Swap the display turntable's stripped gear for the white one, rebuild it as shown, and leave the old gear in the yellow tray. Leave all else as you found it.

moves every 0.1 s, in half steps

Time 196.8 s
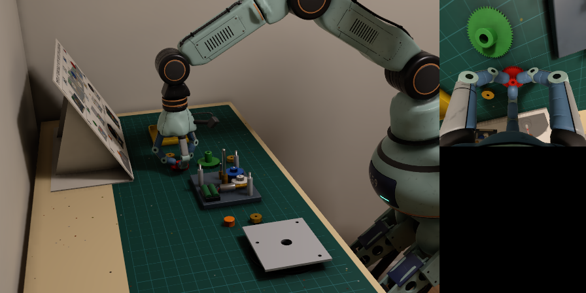C523 R469651581500600500436500423014t500486632i513507632m487507632e546554599

Rt500502500i496498500m504498500
Rt500500499i499499499m501499499
Rt500503497i495497496m505497496
Rt500506495i492495493m508495493
Ri491495494m509495494
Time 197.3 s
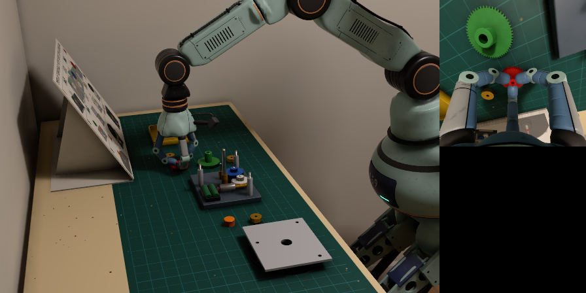C523 R469651581500600500436500423010t500487632i512506632m489506631e546554599

R500498500m508496495
R501482498500496500500
R503460497500494500500
R510434490500488500500
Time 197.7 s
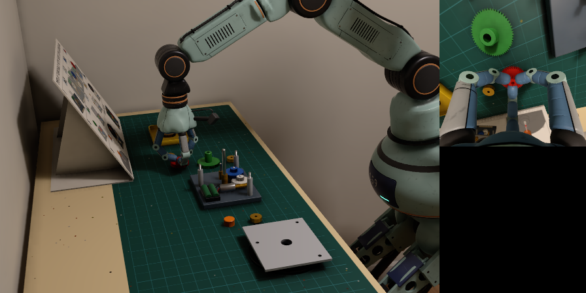C523 R469648580500600500438500422010t500487631i511506631m489506631e547552599

R521418481500484500500
R534410468500480500500
R545416457501478498500
R559426447501476498500
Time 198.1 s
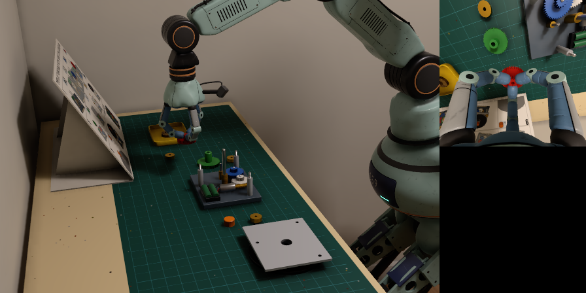C523 R476628574500600500450500413010t500487631i511506631m489506631e556542598

R565448442498476499500
R566480438498476499500
R562512443501478498500
R548544457501482498500
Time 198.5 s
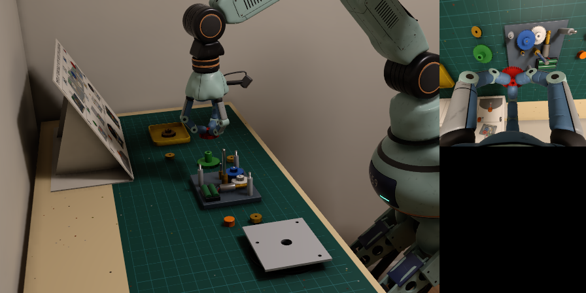C523 R490623561500600500466500406010t500487631i511506631m489506631e565535595

R531564471498486499500
R516560487498490499500
R505544497500492500500
R503524500
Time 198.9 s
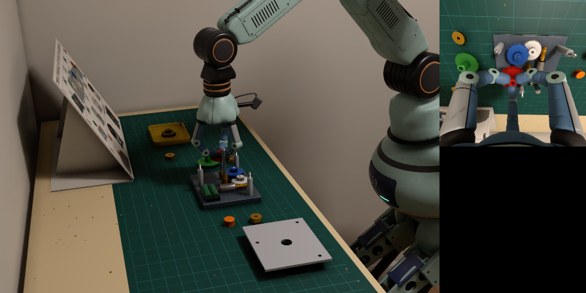C523 R494635557500600500474500403010t500487631i511506631m489506631e565537592

R500508500
hold
hold
R500502500
R500506500
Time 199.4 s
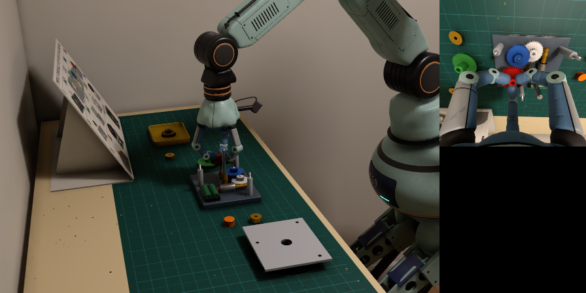C523 R494636557500600500475500403010t500487631i511506631m489506631e564537592

R500510500
R500510500t500505497i492494494
R500510500
R500508500
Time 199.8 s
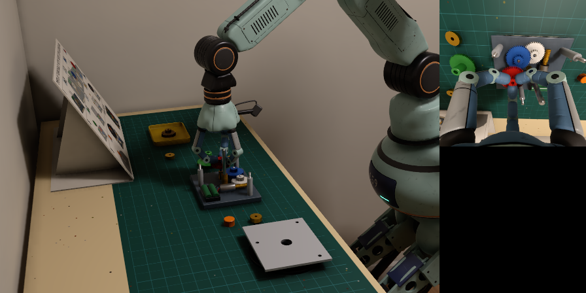C523 R494639557500600500475500403010t500487631i512506631m489506631e564538592

hold
R500502500
hold
hold
R500506500
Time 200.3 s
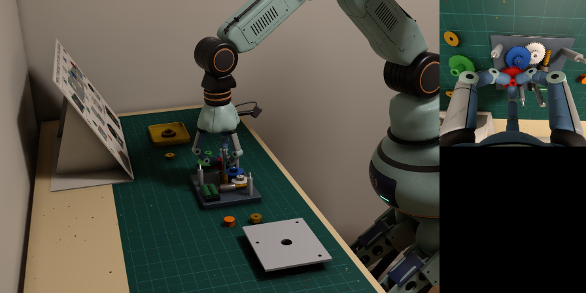C523 R494639557500600500475500403010t500487631i512506631m489506631e563538592

R500514500
R500514500
R500510500
R500506500
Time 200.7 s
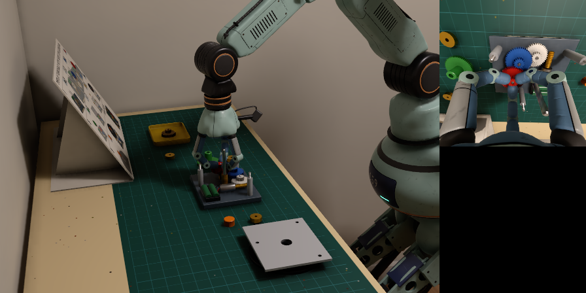C523 R494642557500600500475500403010t500487631i512506631m489506631e562539591

R500504500t500504498i494496496m506497496
Rt500501500i498498499m502499499
Rt500499500i501500500m499500500
R500500500t500497500i503502500m497502500
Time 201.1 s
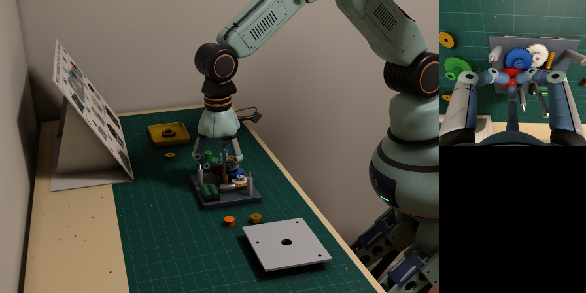C523 R494642557500600500475500403012t500485632i513506632m488506632e562539591

Rt500496500i503502500m497502500
hold
Rt500498500
hold
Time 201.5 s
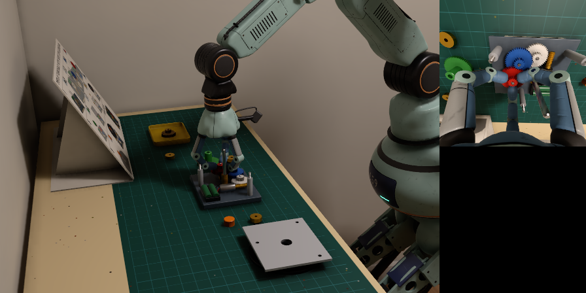C523 R494642557500600500475500403018t500482632i515508632m486508632e562539591

hold
hold
R499486502
R498472506t500498500i502502500m497502500
R493470525i503502500
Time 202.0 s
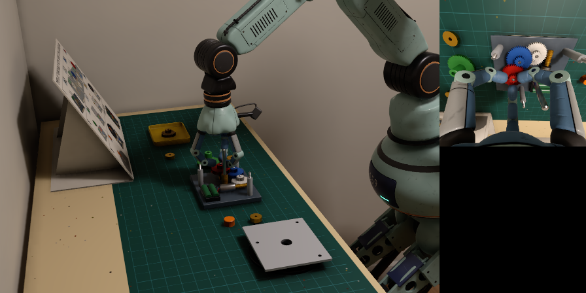C523 R494639557500600500475500403019t500482632i516508632m485508632e563538592

R486480545t500498501m497502501
R478488568498500499500i502501501
R475494581
R476500583t500499500
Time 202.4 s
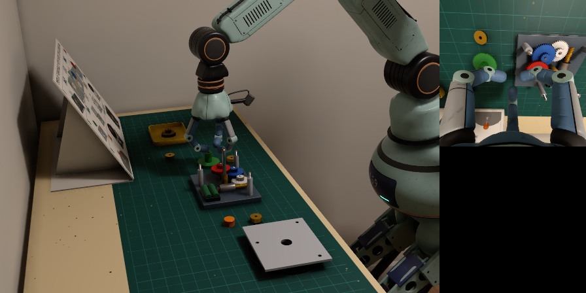C523 R490636571500600499475500403025t500480633i518510633m482510632e563536598

R479506573
R483514556
R488518537
R495512519
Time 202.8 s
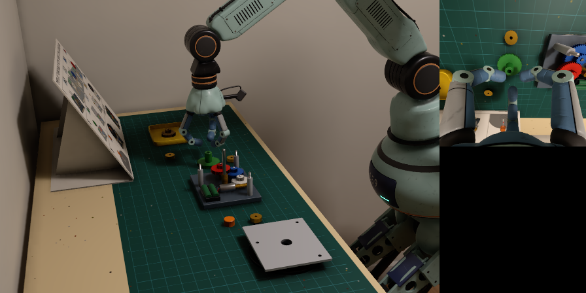C523 R486639584500600499475500403026t500479633i518510633m482510632e561537602

hold
hold
hold
hold
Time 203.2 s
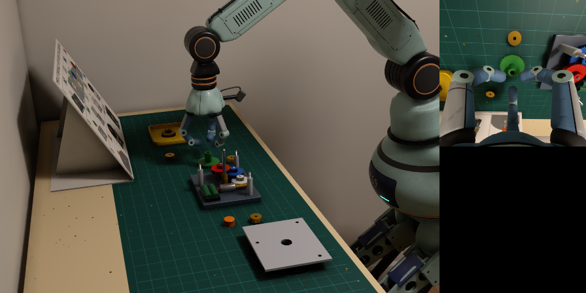C523 R486639584500600500475500403026t500479633i518510633m482510632e561537602

hold
R500520500
R500536500
R500536500
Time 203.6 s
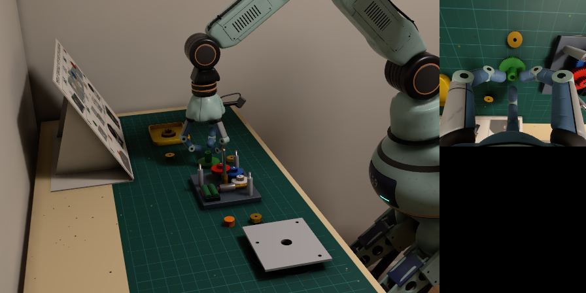C523 R486644584501600500475500403026t500479633i518510633m482510632e560538602

R500526500t500505500i495498500m504498500
R502518501
R500510500t500505500i495498500m504498500
R500506500t500504500i495497500m504497500
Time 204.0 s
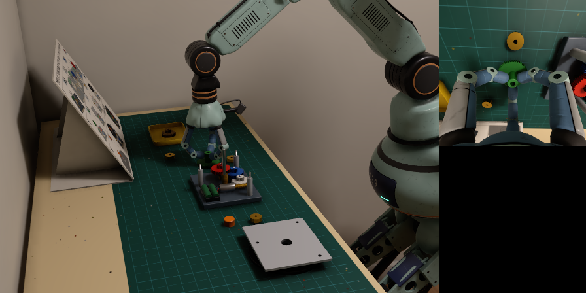C523 R486647585500600500475500403016t500484633i514508633m486508633e558540602

Rt500504500i496497500m504497500
R500500500t500499500i499499499m501500500
Rt500502497i495496495m505497496
Rt500506495i490494492m510495492
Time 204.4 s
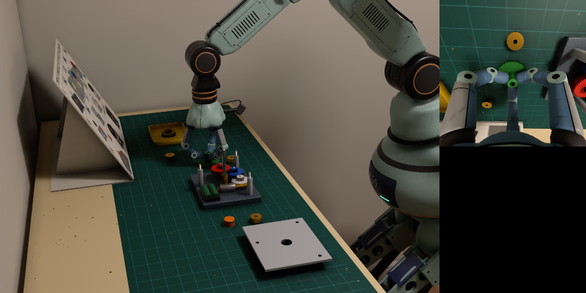C523 R486648585500600500475500403014t500484632i513507632m488507632e558540602

Rt500509494i488493491m512493491
R500496500
R501482498m510494493
R502462494
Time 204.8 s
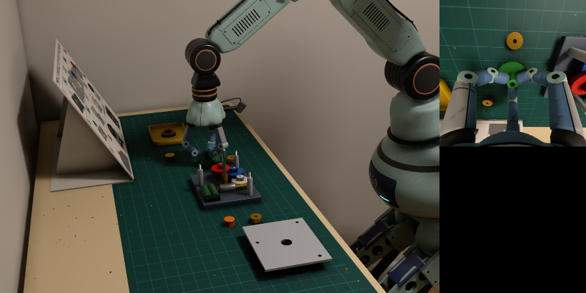C523 R486645584500600500475500403012t500485632i512507632m488507632e559539602

R505438478
R510424462
R516420443
R520430428
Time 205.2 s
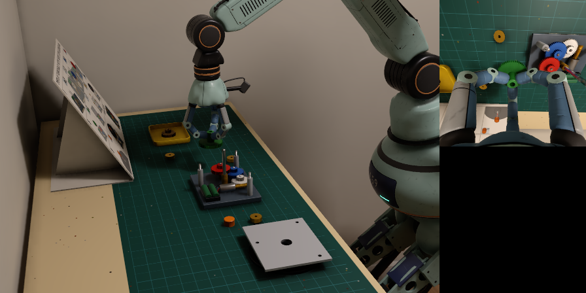C523 R489629574500600500475500403012t500485632i512507632m488507632e565534600

R524438414
R525452409500500500500
R524466411
R522482422
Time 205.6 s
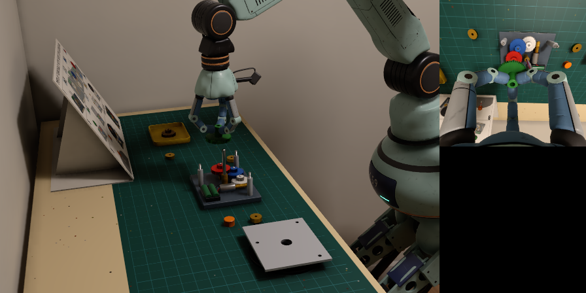C523 R494619555500600500475500403012t500485632i512507632m488507632e568533594

R518496440
R512506460
R505508481
hold
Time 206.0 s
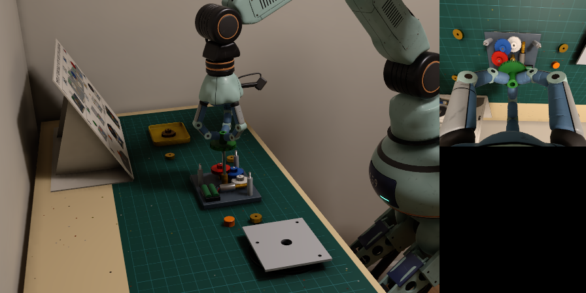C523 R496620548500600500475500403012t500485632i512507632m488507632e568535591

hold
hold
R500504500
R500508500
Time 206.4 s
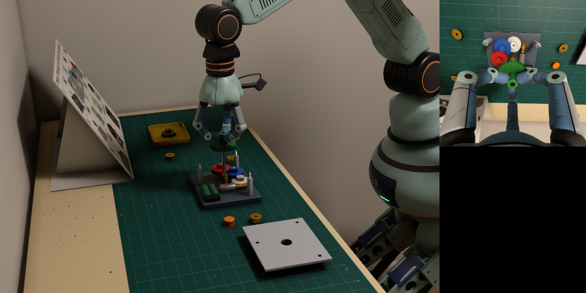C523 R496621548500600500475500403012t500485632i512507632m488507632e568535591

R500510500
R500510500
R500510500
R500508500
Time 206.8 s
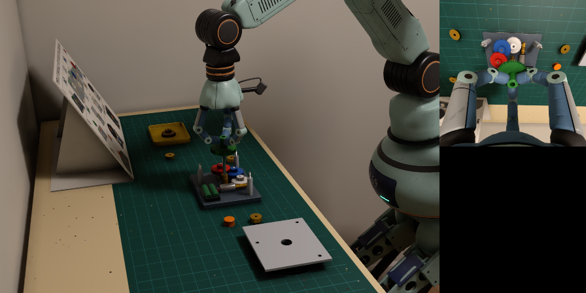C523 R496623548500600500475500403012t500485632i512507632m488507632e567535590

hold
hold
hold
R500522500
R500544500
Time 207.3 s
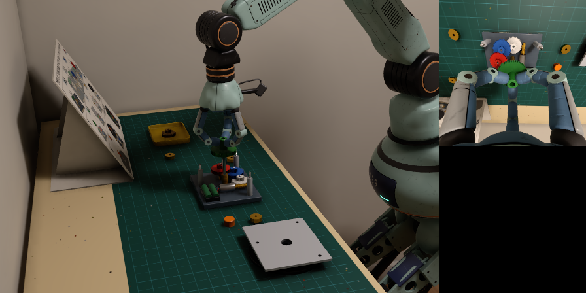C523 R496625548500600500475500403012t500485632i512507632m488507632e567536590

R500552500
R500548500
R500536500
R500524500
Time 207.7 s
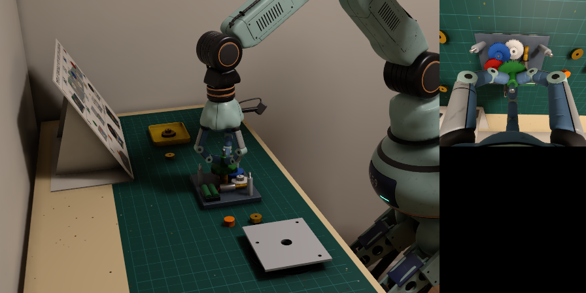C523 R496635548500600500475500403012t500485632i512507632m488506632e565538589

R500516500i489492492
R500508500t500506496i492494494m508495494
R500502500t500502499i497498498m503498498
Rt500499500i501501500m499500500
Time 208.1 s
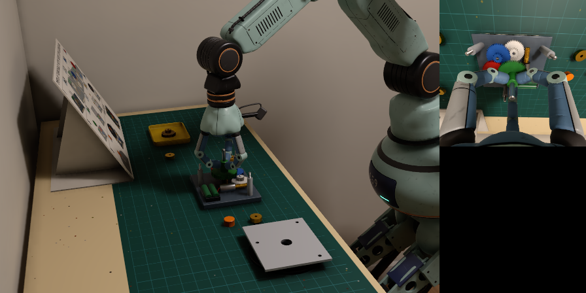C523 R496637548500600500475500403013t500485632i512507632m488506632e564539588

Rt500497500i503502500m497502500
Rt500496500i504502500m496502500
hold
Ri502501500m497502500
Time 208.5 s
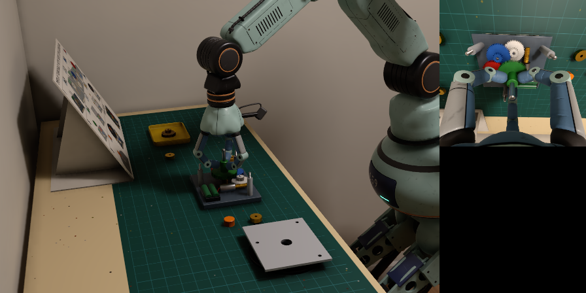C523 R496637548500600500475500403021t500481632i516509632m484508632e564539588

Ri502501500
hold
Rt500499501m499501501
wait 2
R500480500500498500500
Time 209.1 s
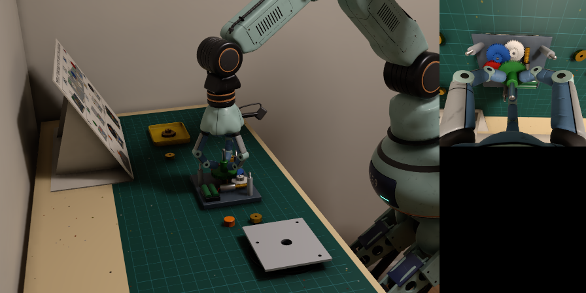C523 R496637548500600500475500403025t500479633i518510632m482510633e564539588

R500454497
R503432490500494500500
R509422479500488500500
R518426463500486500500
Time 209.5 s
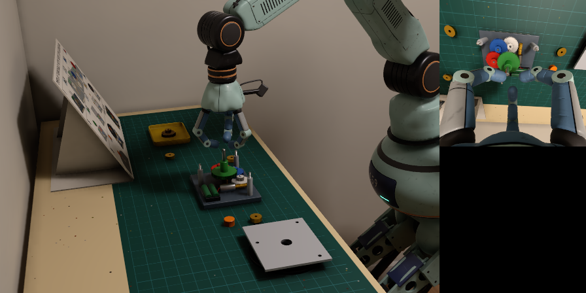C523 R498621544500600500481500402025t500479633i518510632m482510633e568535589

R526444446501486498500
R532466426500484500500
R538486412500482500500t500494500i505503500m495503500
R543504409500480500500t500487502i515509507m485509507
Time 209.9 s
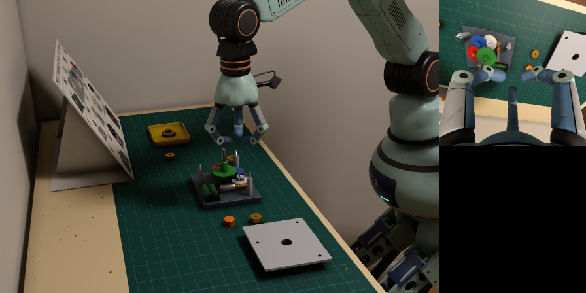C523 R505615528500600500494500400031t500476633i520511633m480511633e570536584

R545520407500480500500t500481510i524514514m475514514
R543530409500480500500t500468513i529517512m471517512
R540536414498480499500t500465510i533519507m467519507
R540544414498482499500t500461504i531518502m470518501
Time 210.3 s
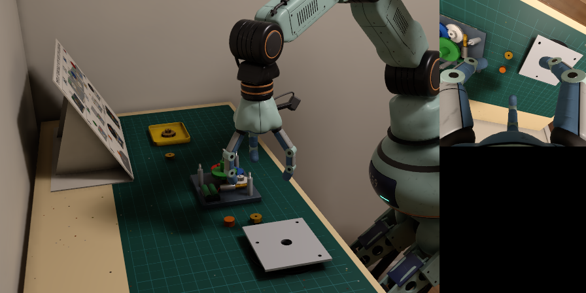C523 R514622508500600501509500400111t500439647i556532647m444532648e570542573

R539550418498482499500t500473501i521512500
R536554421499482502500
R531556430499486502500t500496499
R523550449498490499500m499500500
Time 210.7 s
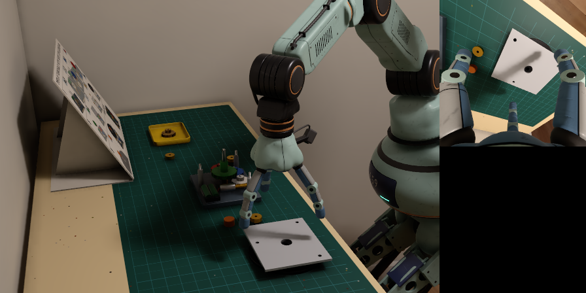C523 R521634492500600501520501402142t500418647i571541647m429541646e570551561

R515540469498492499500
R507524485
hold
hold
hold
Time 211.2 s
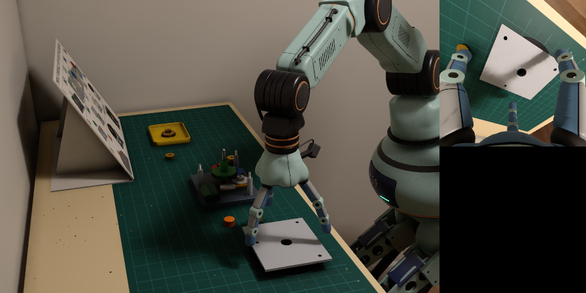C523 R523638489500600500523500403142t500418646i571541647m429541646e570555558

Rt500498499i501501499m499501499
Rt500491496i508504496m492505496
Rt500482488i516509489m484510489
Rt500478484i521512485m479512485
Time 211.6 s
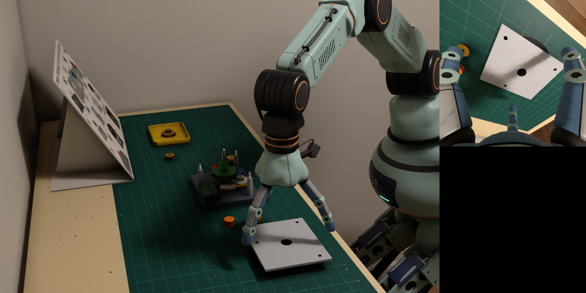C523 R522638489500600500523500403142t500405639i581547641m419547640e570555558

Rt500482485i517510486m483510486
hold
hold
Rm498501498
Ri501501499
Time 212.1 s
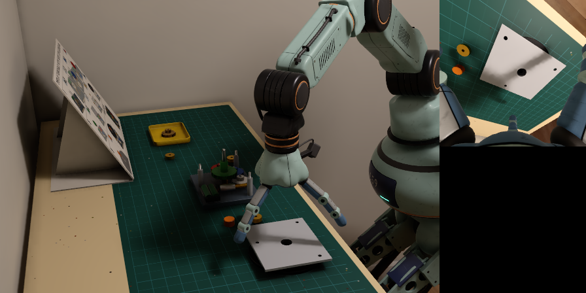C523 R522638489500600500523500403142t500391627i595555629m405555629e570555558

Rt500512510i489494508m511493508
hold
Rt500511509i490494507m511494508
Rt500511508i492495506m509495507
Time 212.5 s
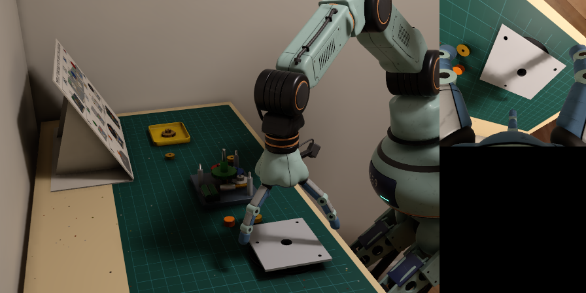C523 R522638489500600500523500403142t500403637i584549637m416549637e570555558

R501510498t500505503m505497504
R503528500t500505503i495497504m505497504
R503538500t500499499i498499501m502499501
R500534500t500504502i494496503m507496504
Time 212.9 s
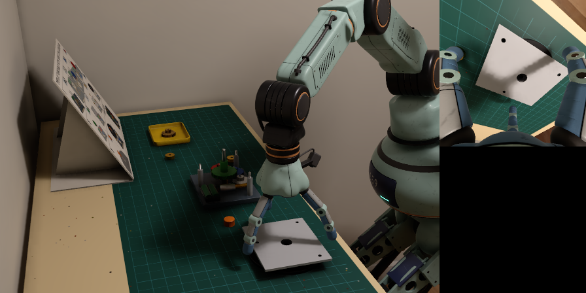C523 R523643489500600500523500403142t500408641i579545641m422545641e570556557

R500524500t500502502i496498503m504498503
R500516500t500503502
R500508500t500503502i498499502m502499502
Rt500504503i496498503m504497503
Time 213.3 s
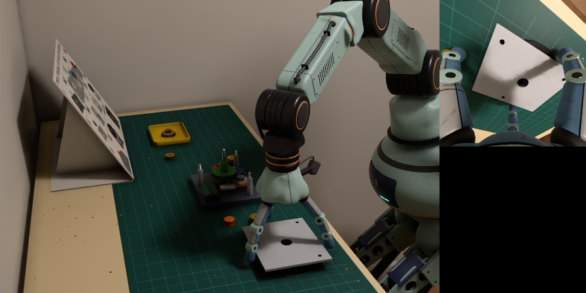C523 R523646489500600500523500403142t500412643i575544644m425543644e569557557

Ri495497503m505497503
Rt500504502i495497502m505497501
Rt500505502i495497501m505497501
Rt500505501i495497500m504498500
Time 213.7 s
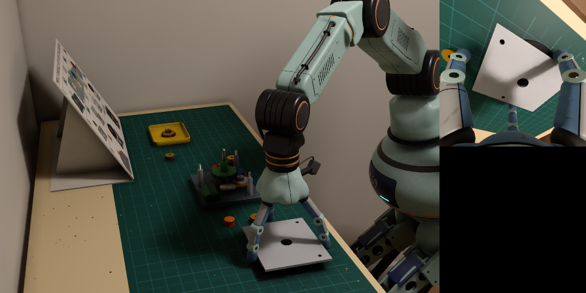C523 R523647489500600500523500403142t500418646i570540646m431540646e569557557

Rt500504500i499500500m500501500
Rt500503500i500501500m499501500
Rt500504500
Rt500504500
Rt500504500
R500500497t500503500
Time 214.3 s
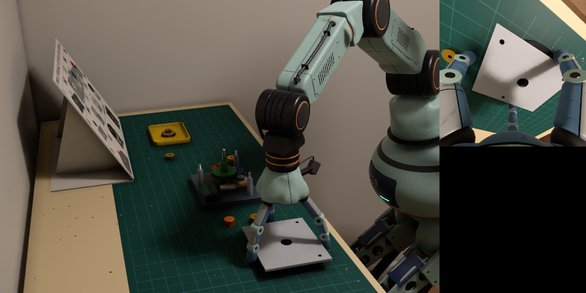C523 R523646489500600500523500403141t500426647i570540646m430540646e569557557

Rt500502500
Rt500502500
R501500498
Rt500502501i491495503m509495503
R501500498t500509502i482489505m518490505
